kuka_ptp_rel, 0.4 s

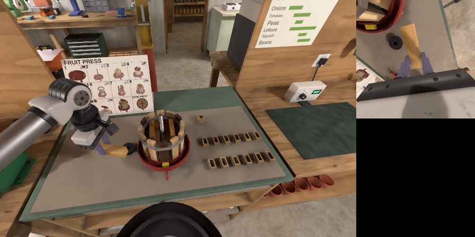R joints -95 97 77 125 77 97 74, 567 199 1034, 1 1 -100, -96 28 0, 27. Torso joints 676. Base. Camera 250 -11 1469, 69 -10 -72, -14 -99 0

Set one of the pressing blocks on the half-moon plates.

PTP_REL {A1 4.77, A2 11.27, A3 -9.02, A4 0.71, A5 -14.64, A6 -0.26, A7 -17.23}
GRIP(15.9)
